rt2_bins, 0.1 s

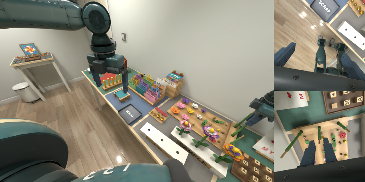R 529 -393 166, 0 0 -100, -87 49 0, 20. L 353 222 341, 0 0 -100, 0 -100 0, 110. Base. Camera 110 29 549, 74 27 -62, 34 -94 0

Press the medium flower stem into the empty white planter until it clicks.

0 128 128 116 128 128 128 208 128 128 128 128 128 128 0 128 128 128
